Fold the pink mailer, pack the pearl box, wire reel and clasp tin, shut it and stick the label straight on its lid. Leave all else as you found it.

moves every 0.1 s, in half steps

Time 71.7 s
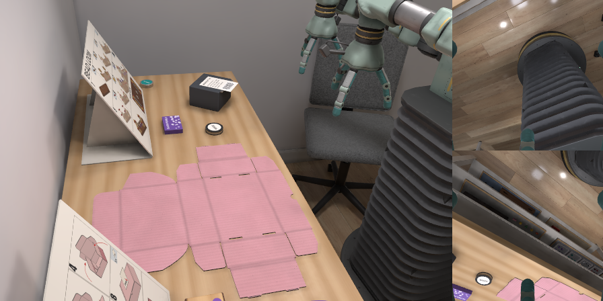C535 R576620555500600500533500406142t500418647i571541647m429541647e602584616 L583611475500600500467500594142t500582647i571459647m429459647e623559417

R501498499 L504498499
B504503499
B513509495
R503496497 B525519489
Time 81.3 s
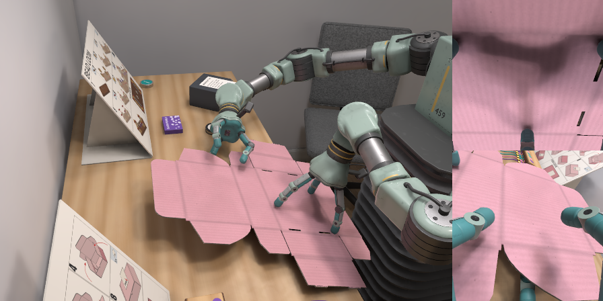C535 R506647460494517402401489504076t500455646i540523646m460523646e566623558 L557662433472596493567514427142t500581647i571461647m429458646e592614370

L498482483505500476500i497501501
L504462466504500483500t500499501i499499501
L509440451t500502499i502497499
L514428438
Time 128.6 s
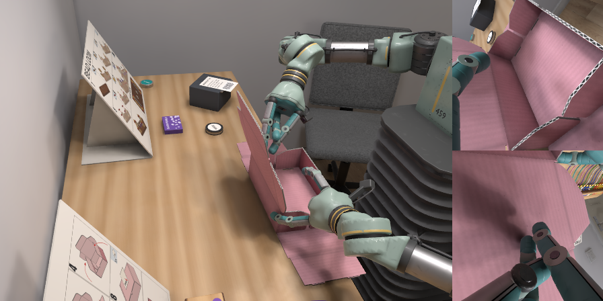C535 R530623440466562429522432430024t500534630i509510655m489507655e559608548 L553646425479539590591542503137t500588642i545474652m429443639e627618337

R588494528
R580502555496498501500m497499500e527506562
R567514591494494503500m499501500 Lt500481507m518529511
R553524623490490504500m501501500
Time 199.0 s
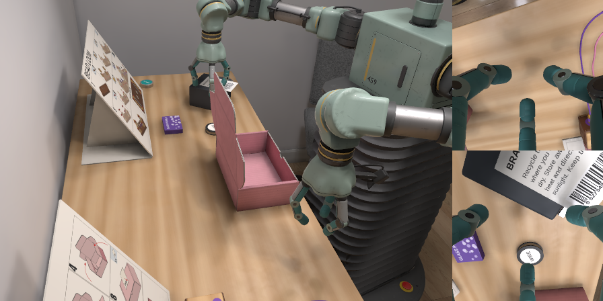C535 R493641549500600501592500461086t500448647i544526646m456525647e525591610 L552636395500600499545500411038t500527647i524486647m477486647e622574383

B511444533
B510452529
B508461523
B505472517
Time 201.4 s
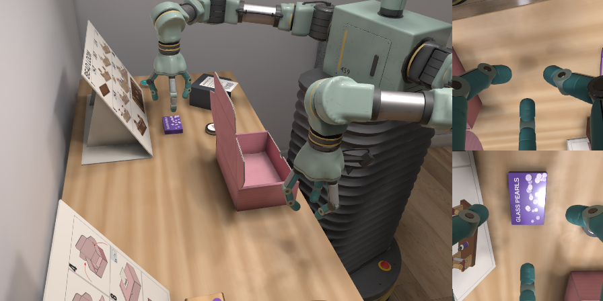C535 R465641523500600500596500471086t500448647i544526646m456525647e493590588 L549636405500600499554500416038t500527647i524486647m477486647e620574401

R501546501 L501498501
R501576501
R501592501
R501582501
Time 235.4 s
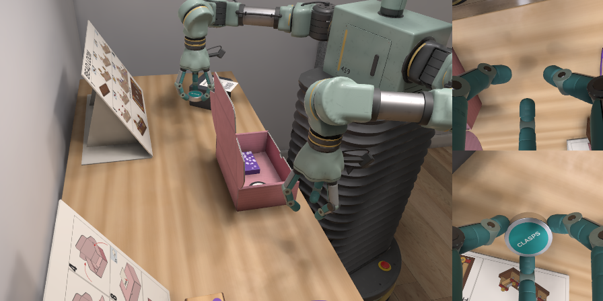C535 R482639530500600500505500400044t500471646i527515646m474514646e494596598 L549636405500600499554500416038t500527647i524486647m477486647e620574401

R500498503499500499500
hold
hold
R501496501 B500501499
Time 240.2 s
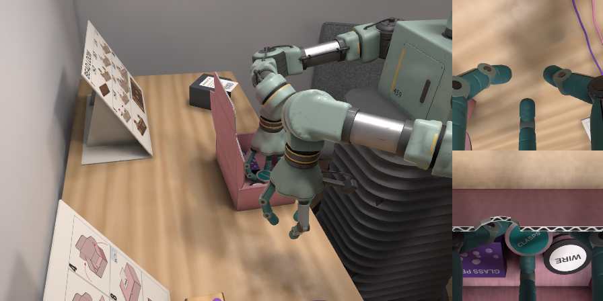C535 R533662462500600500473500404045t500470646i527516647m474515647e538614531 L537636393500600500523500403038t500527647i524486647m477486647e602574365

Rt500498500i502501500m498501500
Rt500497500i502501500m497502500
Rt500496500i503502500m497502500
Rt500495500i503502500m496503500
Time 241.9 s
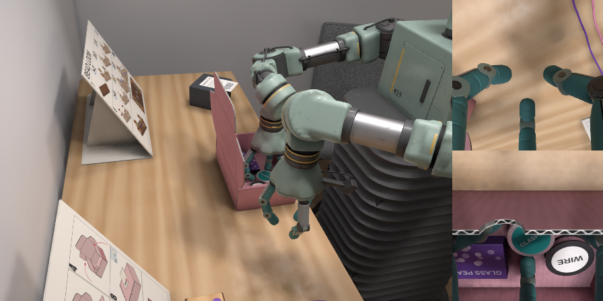C535 R533662462500600500473500404058t500463646i532519647m468519647e538615532 L537636393500600500523500403038t500527647i524486647m477486647e602574365

R501458501
R501428501
R501410504
R503394503
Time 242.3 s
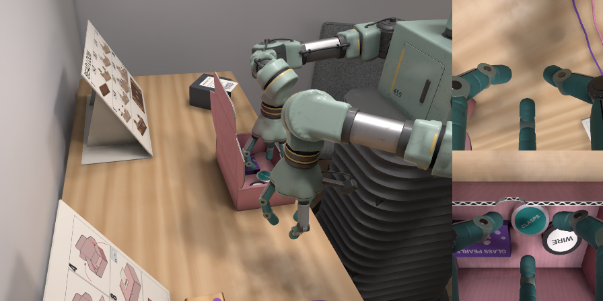C535 R533651462500600500473500404058t500463646i532519647m468519647e537608531 L537636393500600500523500403038t500527647i524486647m477486647e602574365

R501390510500494500500t500496500i504502500m496502500 L501494504501504501500t500504500i503498500m496498500
R497402544494462500500t500495500 L492480518506530503500t500512500i510494500m489494500
R489418586487426501500m496502500 L482464533511560506500t500514500i512493500m487493500
R483432621481396503500 L474450546515582511500
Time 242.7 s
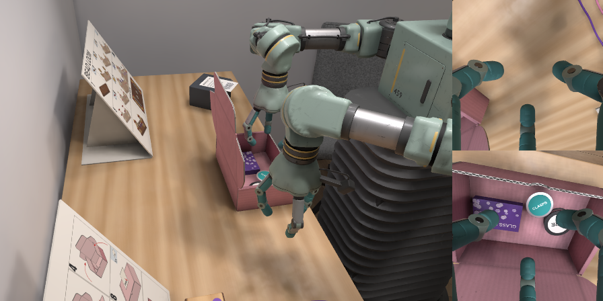C535 R532636468500600497491497400065t500459646i535520647m465520647e535596538 L536634394498600503509503400057t500537647i531482647m469482647e602573366

R483434632478386506500 L471444551516590515500m495497500
R486436632478384509500 L469444550516590518500
R483436627477386513500 L470446547515590519500
R468440613478386517500 L471446545515590522500
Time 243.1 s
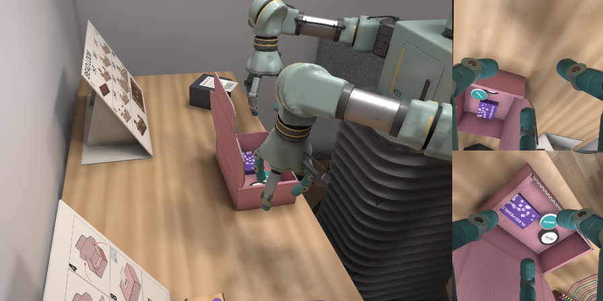C535 R529626490502599484555486418067t500459646i536520647m464521647e537590565 L530625403494599514457510410067t500542647i536479647m464479647e599571369

R447446600478386520500 L471446545512588525500
R419456574479388525500 L471450545512586527500
R396464552478392526500 L470454541510582529500
R384470533479398530500 L463468534510580529500
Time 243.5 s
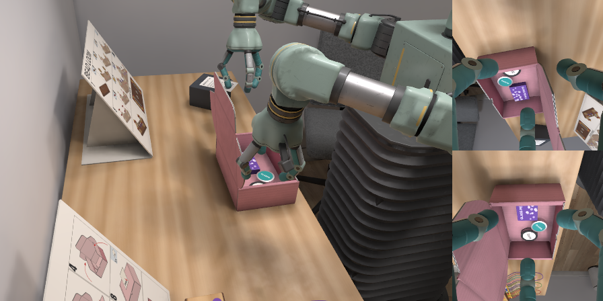C535 R514617504504595471597489478067t500459646i536520647m464521647e542584580 L524615412489596527414504449067t500542647i536479647m464479647e597569371

R383476523477400532500e499472487 L455484525509578530500
R388484502477402537500e488474463 L447498519507576531500
R391496472477398540500 L440504514507576537500
R410504455480412537500 L446506512506566533500
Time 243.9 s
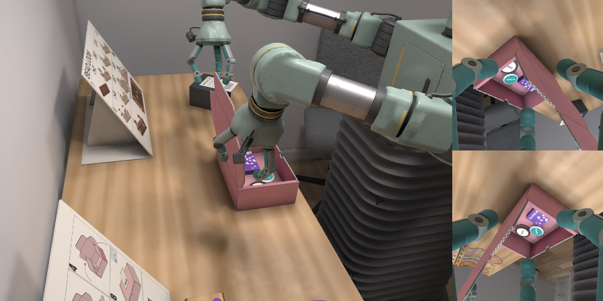C535 R494615503505591460593510536067t500459646i536520647m464521647e541580576 L514615416485592537401488492067t500542647i536479647m464479647e591571375

R444506462486444526500 L466506507505542523500
hold
R500498497498494504500
hold
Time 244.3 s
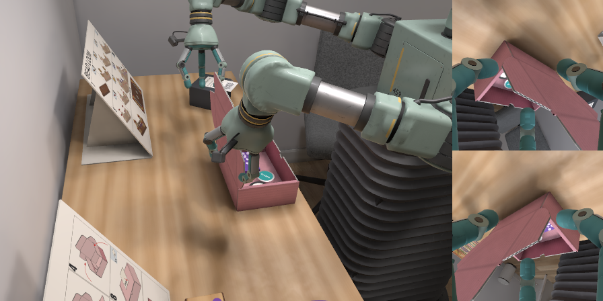C535 R489615500505590457584519551067t500459646i536520647m464521647e539580569 L510616416484590540402481504067t500542647i536479647m464479647e589573377

hold
hold
R501500499
hold
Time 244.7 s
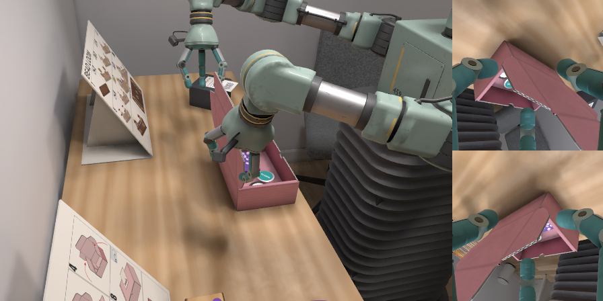C535 R489616500506590457584519551067t500459646i536520647m464521647e539580569 L510616416484590540402481504067t500542647i536479647m464479647e589573377

R503500497 L503498503
hold
hold
R504498499
hold
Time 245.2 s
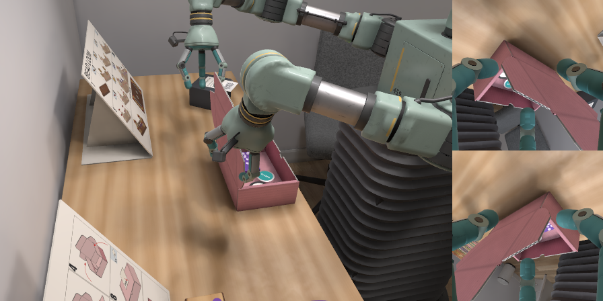C535 R489616499506590457584519551067t500459646i536520647m464521647e539580568 L510616416484590540402481504067t500542647i536479647m464479647e588573377

hold
R509498478 L498498524500502500500
R515498457499498501500 L491496546
R518498443499496501500 L487496563
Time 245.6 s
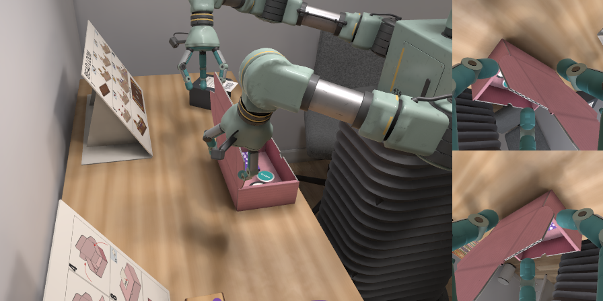C535 R490616496506590457584519551067t500459646i536520647m464521647e538581567 L510616419484590540402481505067t500542647i536479647m464479647e587573379

R514496447 L488498557500502500500
R513496455 L491498549
R513496461500502500500i499500500m501500500 L494498541500498500500t500499500i499501500m501501500
R512498478503520494500t500504500i495497499m506497499 L500500524500482494500t500495499i494503499m506503499
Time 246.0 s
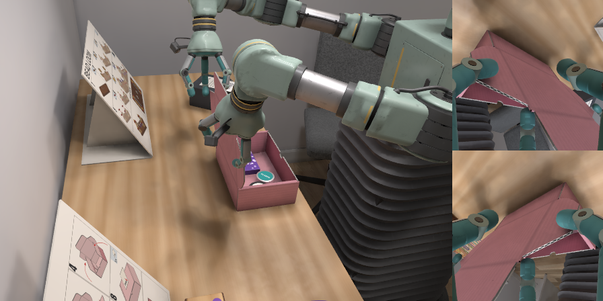C535 R492616488506590457583520552067t500459646i536520647m464521647e537581562 L507616428485590540402481505067t500541647i536479647m464479647e583573383

R512500495506538489500t500503500i498499500m503498500 L505502509501466489500t500497500i497502500m503502500
R512502508506550486500t500505499i494496499m506496499 L514502498501454486500t500493498i492504498m508504498
R515502513503552486500t500511497i486492496m513492496 L517502495501450486500t500489497i487507496m514508496
R518504514502550485500t500516496i479489493m520488493 L521504497503450486500t500486496i483509494m518511494
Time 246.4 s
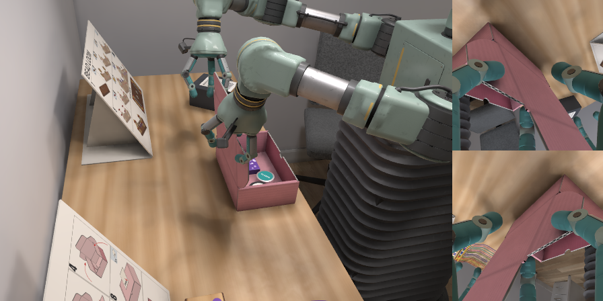C535 R493616487502591459593513534057t500463646i532517646m468519646e538581563 L508616429483591537402487487056t500536646i531483646m468481646e584572382

R519504512501550486500t500511497i485493495m515491495 L523504498506448486500t500492498i488505497m513509496
R519506509499552484500t500495503i506507504m494503503 L521506502509448486500t500506503i505494504m494499503
R520508507497552481500t500492504i512512507m489505505 L520506504512448486500t500508504i509490506
R518512505488548473500t500493503i514514506m488505504 L518510505522452483500i511489505m488496504
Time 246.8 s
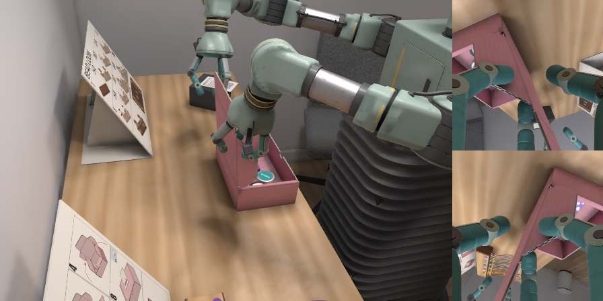C535 R497617489497591459600503502043t500469646i524511645m475517646e538583568 L512617429479591535411497454044t500532646i525488646m476483646e587573378

R517514504482544465500i511511503m492502502 L515512505532456479500i508491503m490499503
R514510503475538463500i507508501m494500501 L514512506541460479500i506493502m492500502
R514508501472534466500 L511510506540466482500i504494501m494502501
R510504499480522478500i502506500m497498500 L510504505529478490500i502494501m495503500
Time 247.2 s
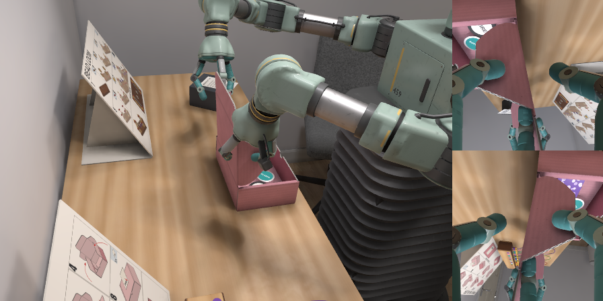C535 R499619490504587450597485481055t500467647i533518648m469519648e539590572 L513619429479586546424515437054t500534647i532484648m470480648e590580374

R507502499488512490500m498498500 L507500505i501494500m496504500
Ri499504500m499498500 L504496504504496499500i500494500
Ri498503500m499498500 Li499495499m498504499
Rm500497499 Li498495499
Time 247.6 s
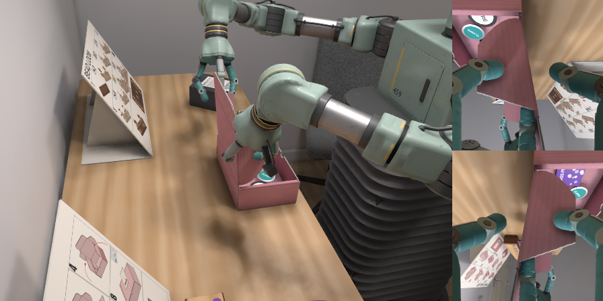C535 R499620489506582443594476475056t500467647i533519647m468518648e540593574 L514620430479583552429524434055t500534647i532482647m468482648e591582372

Ri497502500m501498499 Lm499503499
Ri497502500m501498499 Li497496500m500503500
Ri496501500m502499500 Lm501503499
Ri496501500m502500500 Li497497500
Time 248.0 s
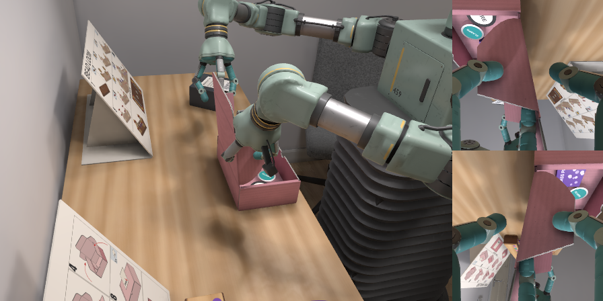C535 R499620489506582443594476475054t500467647i532519647m469516647e540593574 L514620430479583552429524434054t500534647i531482647m469483647e591582372

R511496501484488509500i496500500 L508496503509512516500i496498500m501503499
R523492501458466528500i496500500 L521492505525534545500m501502500
R532490506431446546500i495500499 L531490507539556573500i495498500m502501500
R537486504418436559500 L536488507548566589500i495499499m502498500
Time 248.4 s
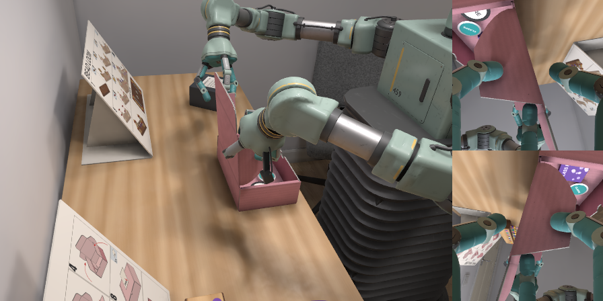C535 R502619489506571430599485494051t500467647i530517647m471516647e542601580 L516619431473571565415514448053t500534647i531481647m470486646e597589367

R532488503423454549500 L529488508547548579500i494500499
R523492498437486525500 L518494508546514550500
R514498495450516499500i496500500 L509498510544484522500i495501499
R510500493457530485500 L505500509546470506500i496502499
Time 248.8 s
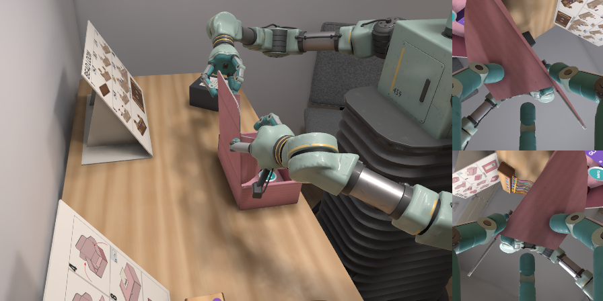C535 R506617489507539408599507511051t500467647i528518647m471516647e550618589 L519617433464540584407493464051t500534647i528481647m471484646e607607361

R507502493457530480500 L504502510547470501500
R505504493459528478500i498499499 L502504509548472499500i497502500
R502504496466520477500 L500506506540480496500
R502504496478512482500 L498504504527488494500
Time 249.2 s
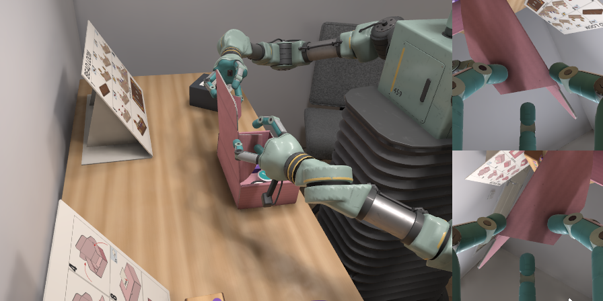C535 R506617487495517402600495494049t500467647i526516646m471516647e557631592 L519617434450517585415505448049t500534647i526484646m471484646e614618360

R496504498489502467500i500501500 L494504500524498476500i500500501
R487512498493496436500i501501501 L489510497536504445500i501500500
R483514496495480432500t500499500i503502501m499501500 L485514498535520441500t500501499i503499500m499499500
R486508491496456466500i503502501 L486508502520544471500i503498500
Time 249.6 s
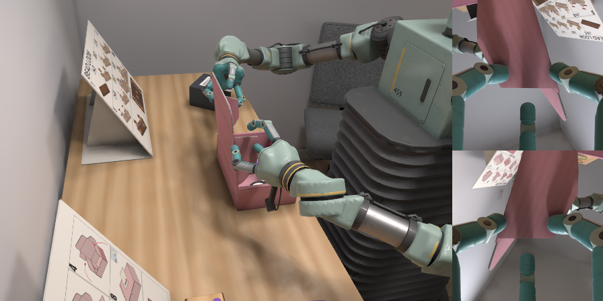C535 R505619487500512401594466496049t500467647i526516646m471516647e556633589 L518619434454512588419534453049t500534647i526484646m471484646e612620362

R495498486492436510500t500499500i504502501 L490498509501564513500t500501500i504498501
R499490484490426536500i504501501 L492492515494574538500i504498501
R503488486488436538500i504500500 L497488514494564538500i504499501e386454577
R506488492493460525500 L499490511496540525500
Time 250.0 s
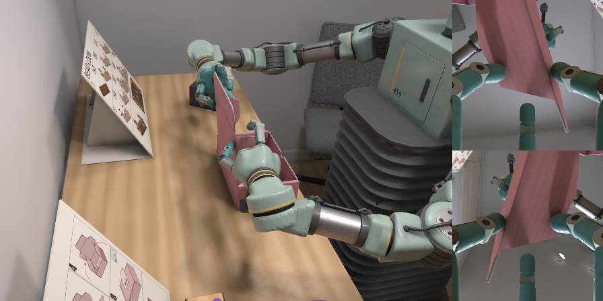C535 R504619485537510407591476533053t500466647i530519647m470517647e545625572 L516619435489510599404525487053t500535647i529482646m471483646e594618373

hold
Li502501500
Ri501498501
hold
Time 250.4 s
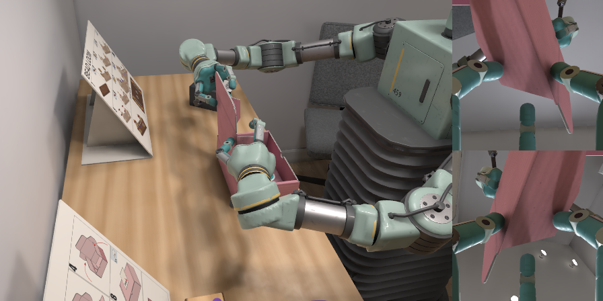C535 R505618485543511410589480540055t500465647i532519647m470517647e543622569 L517618436496510599402520494054t500535647i531482647m471483646e590615375

R506500500498498504500t500499500i499498500 L506498503500502506500i500501500
R522504507495492521500 L524502511498506521500i500502500
R542508513493486539500 L543508518498510537500m499500500
R553512517489484548500i499498500 L553514519496512547500
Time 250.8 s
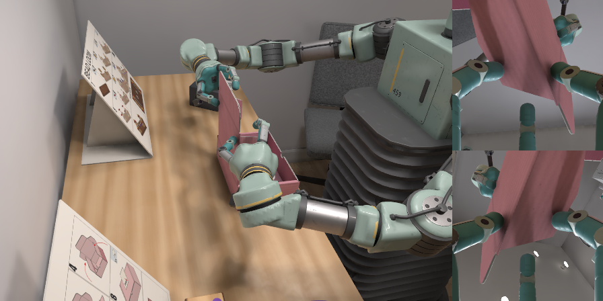C535 R508619486545513412589490544055t500464647i531518647m470517647e543623571 L520619437498511599401510497054t500535647i531482646m470483646e592616374

R555514515488484546500m499501500 L554518518496514547500
R552520512487484545500 L552520515494514546500
R552526512487484548500t500499500i500499500m499501500 L552526515491516549500t500501499m499499500
R553532511486482550500i501499500 L552532515488516552500
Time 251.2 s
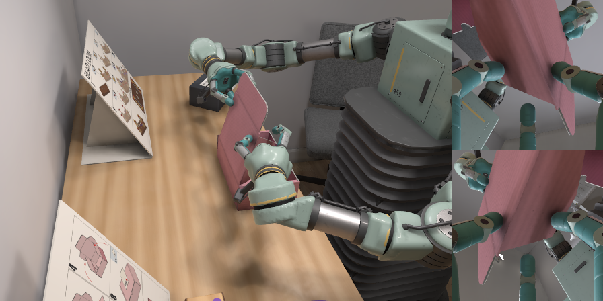C535 R517622488549520415584518552056t500463647i531518647m469518647e546625576 L528622440503515599402482505055t500536647i531483646m470483646e597619371

R553538511486482550500 L552538515486518553500
R549544509489480548500t500501500 L549544515486520550500t500499500i501500500
R545548508492482545500t500501500i502501500m499500500 L543548512487522545500t500500501i502500500
R538548506495482539500 L535546511488520538500
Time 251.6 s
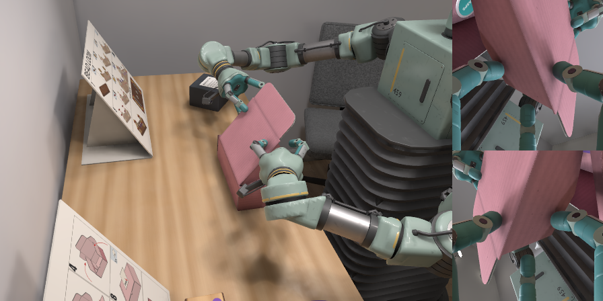C535 R525630490551528419568544558057t500463647i531517647m469518647e549628581 L537630442508524597413455518056t500537646i531482646m469482646e601621369

R531542504497484535500 L528542510489518532500
R520528504i501501500 L520526507t500499500i501500501
R511512501499494511500 L511512503
hold
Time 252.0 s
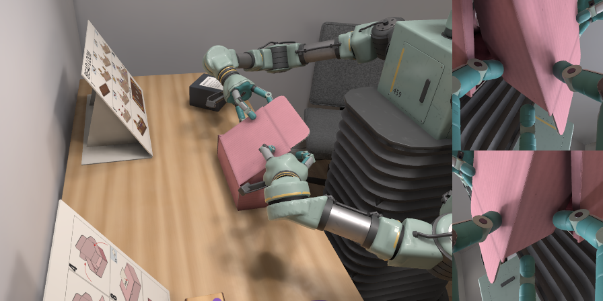C535 R528636491552535422556555562059t500462647i533518647m468518647e551629583 L540636443511531594422444527057t500537647i532483647m469482646e602622368

Rt500501499 Li500499500
L503500503500500500500i500498500
R503498500500502500500t500496499i504503500m495503500 Lt500503500i504495500m495497501
R503498503501506501500t500493500i507504500m494504500 L504500502494494500500t500507499i508493499m493496500
R503500506503510503500t500493500i507504500 L506500500492488500500t500508499i510492499
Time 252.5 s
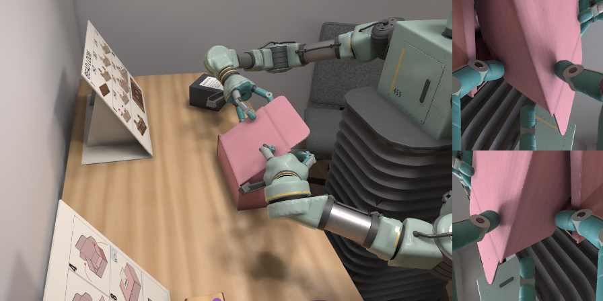C535 R528636491551536422556555561066t500459646i535521646m465520647e551629583 L540636443511532594422444528062t500540647i532482646m466480647e602622368

R503500506504512504500t500495500i506503500 L504500499487484501500t500507500i511492500
R503502506504512504500t500497500 L504502499489484502500t500504500i509495500
R501508504 L501508499i509495501
R500514503i501500500m502499499 L503510497t500498500
